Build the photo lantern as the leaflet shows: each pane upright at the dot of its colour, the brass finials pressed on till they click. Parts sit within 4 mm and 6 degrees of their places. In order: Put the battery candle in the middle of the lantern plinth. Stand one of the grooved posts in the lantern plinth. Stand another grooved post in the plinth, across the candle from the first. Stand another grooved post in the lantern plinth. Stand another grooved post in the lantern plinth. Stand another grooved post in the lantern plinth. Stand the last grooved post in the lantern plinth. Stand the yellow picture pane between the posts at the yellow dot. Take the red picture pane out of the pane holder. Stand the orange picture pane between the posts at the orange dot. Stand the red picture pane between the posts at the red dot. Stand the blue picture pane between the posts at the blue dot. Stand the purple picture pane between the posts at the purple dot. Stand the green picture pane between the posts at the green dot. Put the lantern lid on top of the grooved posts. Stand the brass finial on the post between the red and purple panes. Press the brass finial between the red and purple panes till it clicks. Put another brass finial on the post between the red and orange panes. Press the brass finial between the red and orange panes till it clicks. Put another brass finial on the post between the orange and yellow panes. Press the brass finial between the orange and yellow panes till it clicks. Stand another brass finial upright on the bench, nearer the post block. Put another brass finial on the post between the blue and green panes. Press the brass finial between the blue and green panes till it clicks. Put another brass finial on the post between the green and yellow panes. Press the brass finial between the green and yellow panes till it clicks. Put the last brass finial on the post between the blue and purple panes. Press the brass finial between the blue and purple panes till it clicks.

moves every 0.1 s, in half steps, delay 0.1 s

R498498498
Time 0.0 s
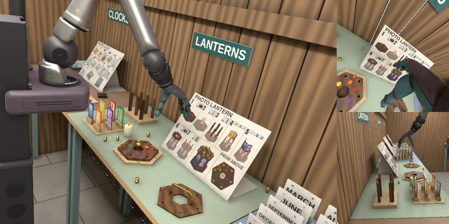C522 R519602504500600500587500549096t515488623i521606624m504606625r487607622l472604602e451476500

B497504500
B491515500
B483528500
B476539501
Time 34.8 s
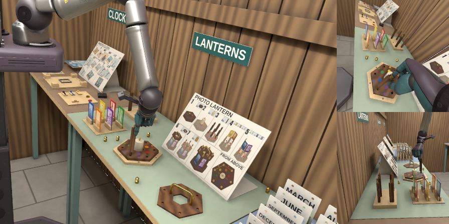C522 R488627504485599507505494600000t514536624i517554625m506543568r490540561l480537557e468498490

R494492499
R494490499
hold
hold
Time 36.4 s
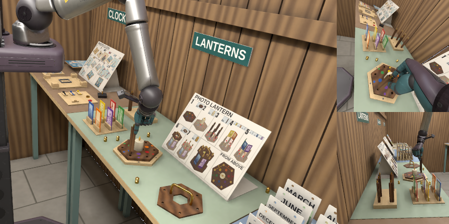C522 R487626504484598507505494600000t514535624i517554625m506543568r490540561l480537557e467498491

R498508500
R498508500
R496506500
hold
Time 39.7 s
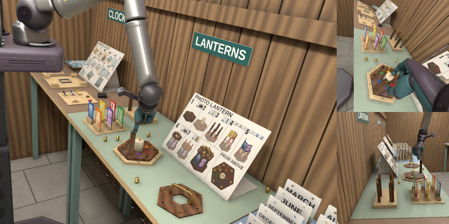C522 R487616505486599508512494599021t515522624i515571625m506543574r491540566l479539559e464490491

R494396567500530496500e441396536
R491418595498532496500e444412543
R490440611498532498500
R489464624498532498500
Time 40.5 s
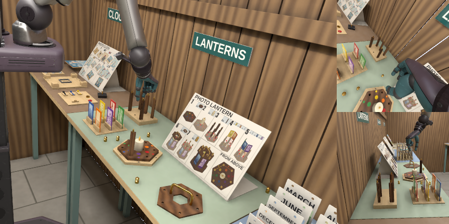C522 R486601544493599510548495587021t515522624i515571625m506543574r491540566l479539559e451469506

R490496631498530496500
R488496630498532496500
R488496630498532496500
R490498629498532496500
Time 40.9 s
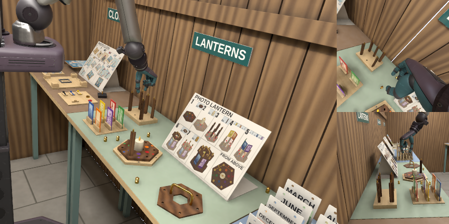C522 R485601567497600509563495577021t515522624i515571625m506543574r491540566l479539559e448468519

R492498631498532496500
R492498631498532496500
R492496631496534496500
R494496631498534496500
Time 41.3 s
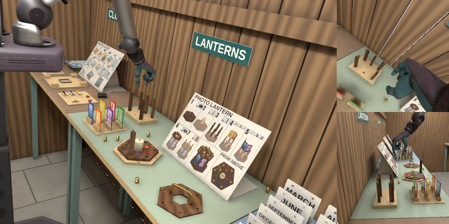C522 R484601590499600507577496564021t515522624i515571625m506543574r491540566l479539559e438469544

R494496633498532496500
R494500633498532496500
R494506631496532496500
R494518629498532496500
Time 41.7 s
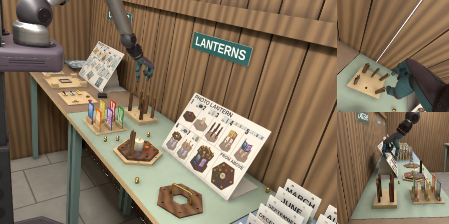C522 R483602610501600505586497550021t515522624i515571625m506543574r491540566l479539559e419476567

R496534625498532496500
R496560607498532496500
R496584587498532496500
R497600555498528496500
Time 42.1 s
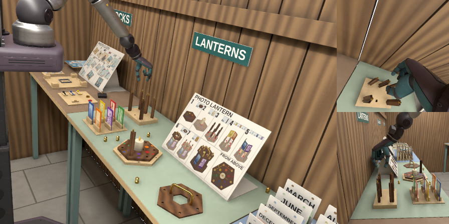C522 R482613631502600502595497531021t515522624i515571625m506543574r491540566l479539559e399498586

R498604526498524496500e456642542
R501592506e480610524
R500572498
R500542498
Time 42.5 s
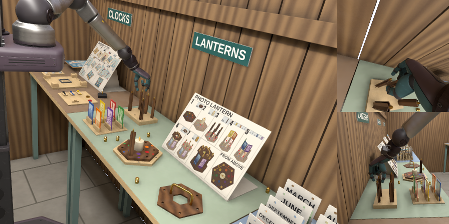C522 R482629633504600501597496523021t515522624i515571625m506543574r491540566l479539559e394519592

hold
R500504498
hold
hold
hold
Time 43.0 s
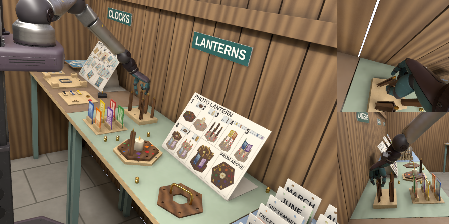C522 R482630633504600501597496523021t515522624i515571625m506543574r491540566l479539559e394521592

R500498496
R501496494
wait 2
R500498496
hold
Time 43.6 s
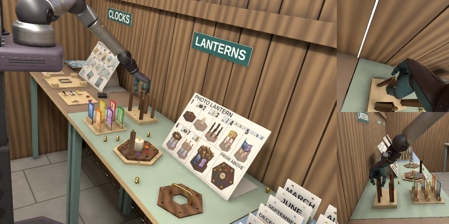C522 R482630633504600501597496523021t515522624i515571625m506543574r491540566l479539559e394521592

hold
R503498494500502500500
R507496491500504500500
hold
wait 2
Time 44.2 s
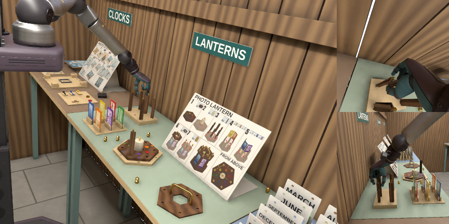C522 R483630632504600501598496521021t515522624i515571625m506543574r491540566l479539559e395521592

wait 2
R500500498t500504500i500496500
hold
R500500498t500504500i500495500
Rt500504500i500495500
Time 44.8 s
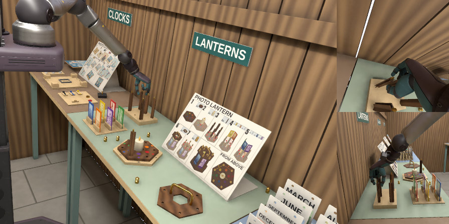C522 R483630632504600501598496521014t515526624i515567625m506543574r491540566l479539559e395521592

Ri500495500
Rt500503500i500495500
Rt500504500i500495500
Ri500495500
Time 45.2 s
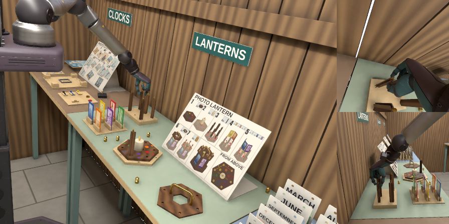C522 R483630632504600501598496521008t515529624i515562626m506543574r491540566l479539559e395522592

Rt500504500i501495500
Rt500504500i501495500
Rt500504500i501495500
Rt500504500i500495500
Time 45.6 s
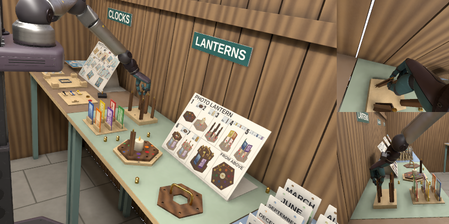C522 R483630632504600501598496521001t515534624i516556626m506543574r491540566l479539559e395522592

Rt500502500i500496499
Rt501509497i502490496m500500498r499500499l500501499
Rt502515494i503485493m500500497r500500497l500500497
Rt502517494i503484493m500500497
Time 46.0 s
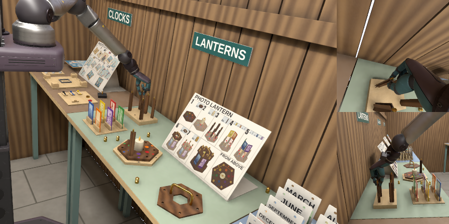C522 R483630632504600501598496521000t515535624i517554625m506543572r490540564l479539557e395522592

Rr500500498l502498499
hold
hold
Rl501499501
hold
Rl501499501
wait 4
R500474498
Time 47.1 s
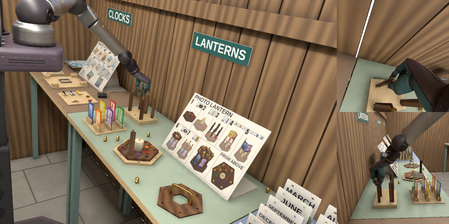C522 R483630632504600501598496521000t515535624i517554625m506543571r490540563l481536558e395522592

R500444498
R498408498
R498386496
R500374496
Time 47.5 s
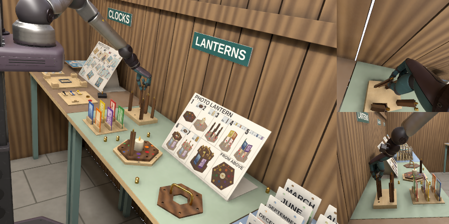C522 R483617632504600501598496521000t515535624i517554625m506543571r490540563l481536558e393511591

R500374496
R500394496
R500418496
R500452496
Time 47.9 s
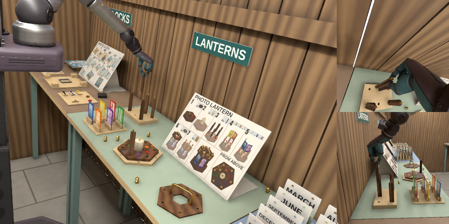C522 R483597632504600501598496521000t514535624i517554625m506543571r490540563l481536558e391497587

R500476496
hold
hold
hold
R501474486500498500500
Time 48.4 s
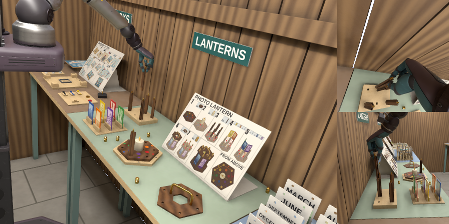C522 R483596632504600501598496521000t514535624i517554625m506543571r490540563l481536558e391495586

R503454470500496500500
R510446433502492500500
R517460398502492500500
R520480374502490500500
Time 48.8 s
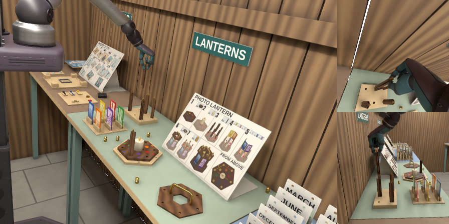C522 R484589625504600501597496524000t514535624i517554625m506543571r490540563l481536558e394484580

R524498365500490502500
R521512361500490502500
R521520361502490500500
R521524361502488500500
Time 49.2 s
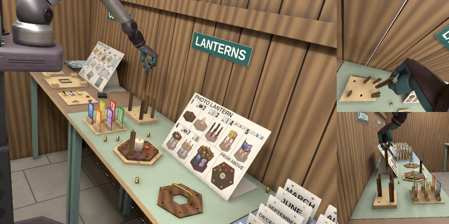C522 R489590600504600502595496530000t514535624i517554625m506543571r490540563l481536558e408472568

R521524363502488500500
R521524363502490500500
R520524364502490500500
R520524364502490502500
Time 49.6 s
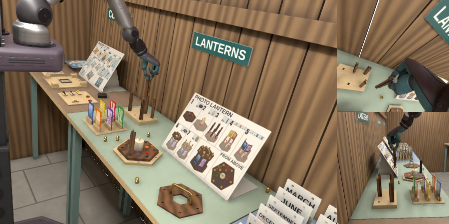C522 R493594576504600503593495536000t514535624i517554625m506543571r490540563l481536558e427466551

R520526364502488502500
R522530365502488502500
R522538365502490500500e581520394
R520552372502490500500e580536406
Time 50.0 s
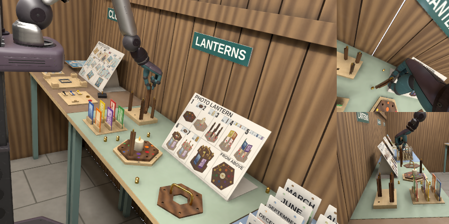C522 R497600553503600504590495543000t514535624i517554625m506543571r490540563l481536558e443467531

R517568382502490502500
R513588404502490502500
R509600427502490500500
R504594457
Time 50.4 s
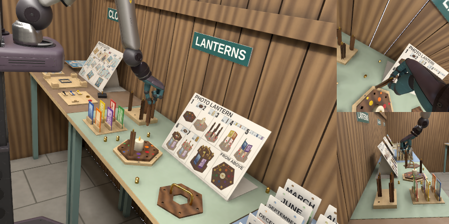C522 R500611537502600505588496547000t514535624i517554625m506543571r490540563l481536558e457478519

R500576478
R497546492
hold
hold
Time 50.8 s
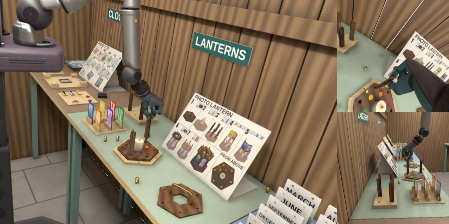C522 R500624533503600505587495549000t514535624i517554625m506543571r490540563l481536558e463487519

hold
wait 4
R498500500
R498500502
hold
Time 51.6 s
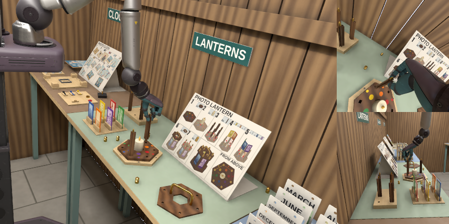C522 R500624533503600505587495549000t514535624i517554625m506543571r490540563l481536558e463488519

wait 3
R498500500
R498502500
R498504500500498500500
R498506500
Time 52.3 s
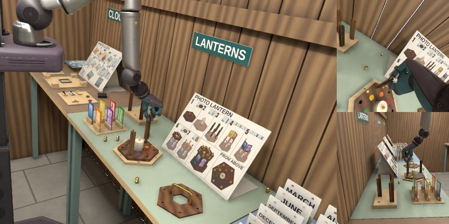C522 R500625534503600505587495550000t514535624i517554625m506543571r490540563l481536558e463488519

R498506498
R498508498
R498508498
R498506498
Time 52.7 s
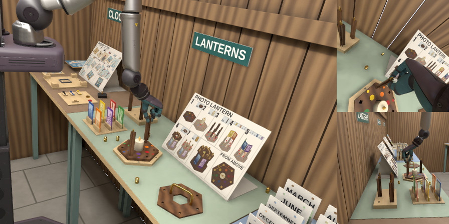C522 R500626534503600505586495550000t514535624i517554625m506543571r490540563l481536558e464489519

hold
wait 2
R498504500
R498510500
R498514500
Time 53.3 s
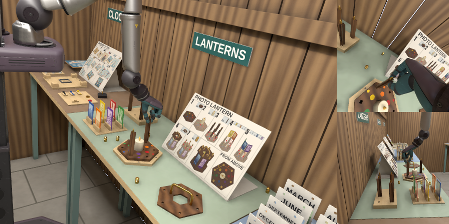C522 R500627534503600505586495550000t514535624i517554625m506543571r490540563l481536558e465490520

R498514498
R498510498
R500506498
hold
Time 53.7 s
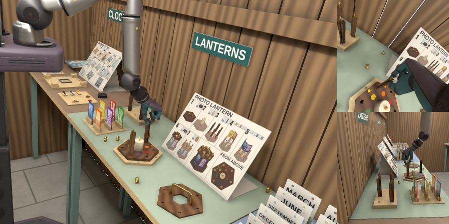C522 R500629534503600505586495550000t514535624i517554625m506543571r490540563l481536558e465493520

hold
R498500500
hold
hold
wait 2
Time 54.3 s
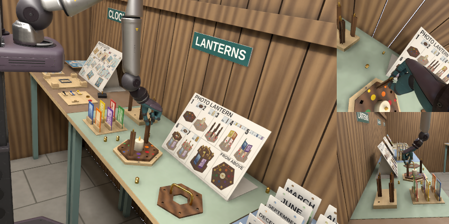C522 R500630534503600505586495550000t514535624i517554625m506543571r490540563l481536558e466493520

R498502498
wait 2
Rt502512496i501488495l500499501
Rt501504499i501496499
R496500500t500499500i500501500l500501500
Rt500497500i500503500l500501499
Rt500495500i499505500
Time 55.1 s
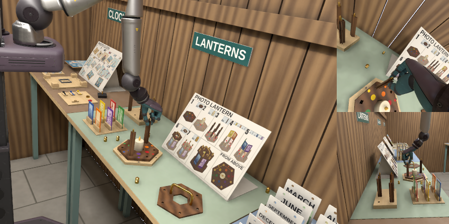C522 R500630534503600505586495550001t514534624i517556625m506543571r490540563l480536558e466493520

Rt501486500i499517500m500500502r500500502l500501501
Rt502488500i499515500l500502501
Rt501493500i499510500m500500502r500500502l500502502
Rm500500502r500500502l500501500
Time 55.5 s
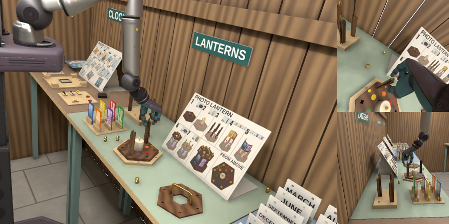C522 R500630534503600505586495550021t515521624i516571625m506543573r490540565l479538559e466493520

Rl500501501
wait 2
R500494498
R500474498
R498446498
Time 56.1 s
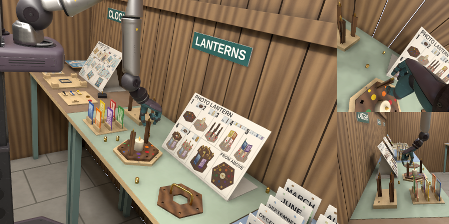C522 R500629534503600505586495550021t515522624i515572626m506543574r490540566l479539560e465492520

R498414504500494500500
R497394512500488500500
R499386534500484500500
R499394558498482500500
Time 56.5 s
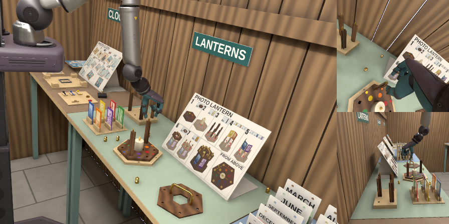C522 R500615535503600505584495554021t515522624i515572626m506543574r490540566l479539560e457477516

R500414586498480500500
R500434606498480500500
R501454620500480500500
R501468624500480500500
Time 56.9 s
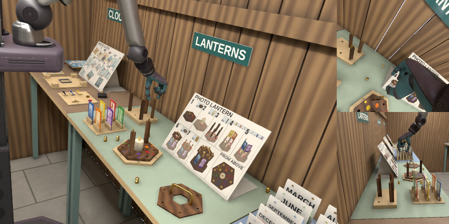C522 R500600553502600504577496564021t515522624i515572626m506543574r490540566l479539560e449468518

R502480626500480500500
R500488629500480498500
R500492629500480498500
R500494631500480498500
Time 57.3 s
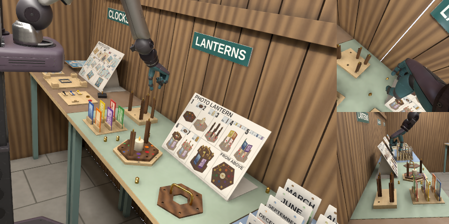C522 R501598573502600504569496572021t515522624i515572626m506543574r490540566l479539560e449470524

R500500629500482500500
R501512624500482500500
R501532618500480500500
R502556606500480498500
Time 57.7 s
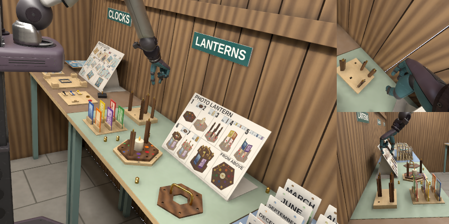C522 R501599598501600504559496580021t515522624i515572626m506543574r490540566l479539560e454478529

R499582580500480498500
R499602554500480498500
R498612526500484498500
R499608508502486498500
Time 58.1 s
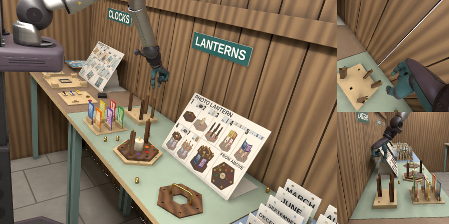C522 R501616609501600503550497587021t515522624i515572626m506543574r490540566l479539560e462495535

R498592498
R498570496e508556525
R500542496e502534522
Re499516514
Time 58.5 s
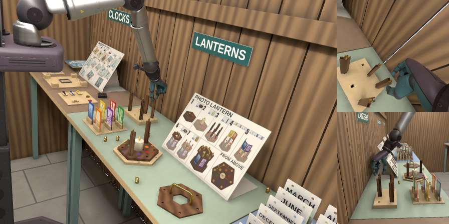C522 R501629610502600504546496589021t515522624i515572626m506543574r490540566l479539560e465506539

R500504496
hold
hold
hold
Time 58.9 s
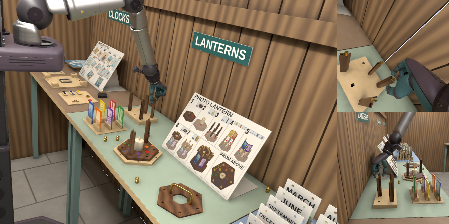C522 R501630610502600504546496589021t515522624i515572626m506543574r490540566l479539560e464506540

hold
hold
R500498496
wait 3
R499496494
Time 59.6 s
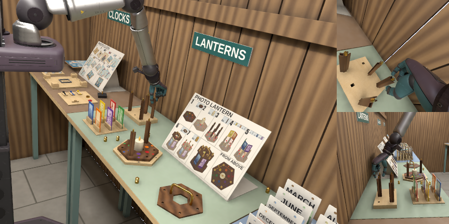C522 R502630609502600504546496589021t515522624i515572626m506543574r490540566l479539560e464506540

R501496492500502500500
R501496492
hold
R498498496
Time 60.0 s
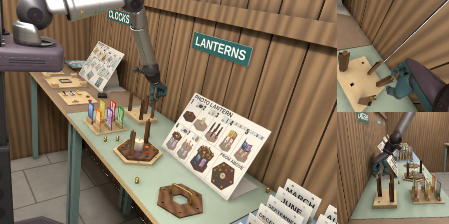C522 R502630609502600504547496588021t515522624i515572626m506543574r490540566l479539560e464506540

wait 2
R498500498t500504500i499495500
hold
R498502498t500504500i500494500
Rt500503501i500494500
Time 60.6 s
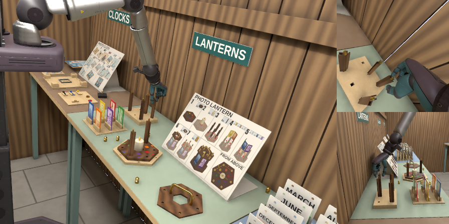C522 R502630609502600503547496588015t515525624i515567626m506543574r490540566l479539560e464506540

Rt500503501i501494500
Rt500504500i501494500
Rt500506500i501494500
Rt500506500i500494500
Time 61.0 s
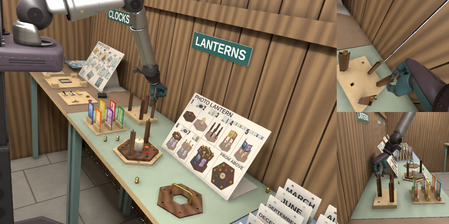C522 R502630609502600503547496588007t515530625i516560626m506543574r490540566l479539560e464506540

Rt500505500i500494500
Rt500506500i501494500
Rt500506500
Rt500507498i501492497m500500499l500500499
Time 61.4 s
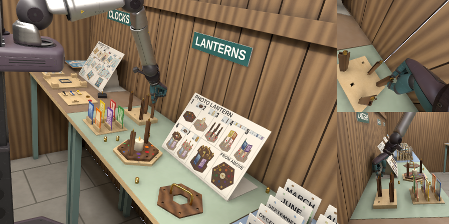C522 R502630609502600504547496588000t515535625i516556627m506543574r490540566l479539560e464506540

Rt501512495i502486494m500500497r500500497l500500498
Rt502518492i503481491l501500497
Rt502518493i503483492m500500497r500500497
Rt502519494i503482493m500500497r500500497l501501497
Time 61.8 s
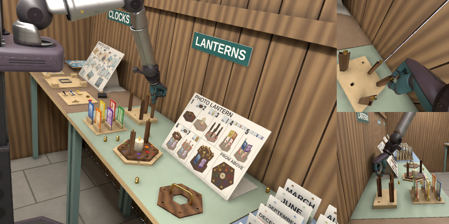C522 R502630609502600503547496588000t515535624i516554625m506543571r490540563l479539557e464506540

Rt502518494l502498500
Rl501499500
hold
Rl501499501
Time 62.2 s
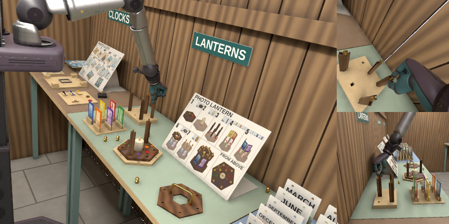C522 R502630609502600504547496588000t515536624i517554626m506543569r490540561l480537557e464506540

hold
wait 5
R498474496
R498452496
R498438498
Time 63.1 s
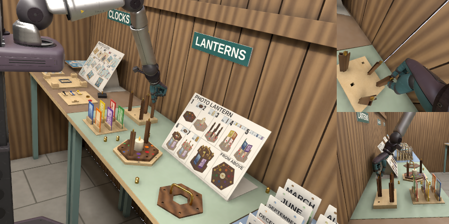C522 R502625608502600504547496588000t515536624i517554626m506543569r490540561l480537557e464503539

R498444498
R498462498
hold
hold
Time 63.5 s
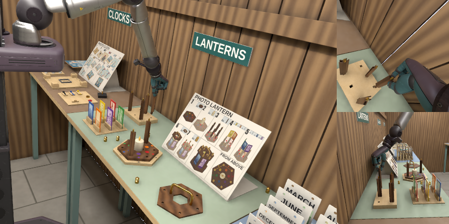C522 R502620609502600503547496588000t515536624i517554626m506543569r490540561l480537557e464498535

hold
R489494473500504502500
R481488446500508502500
R474478414500514500500
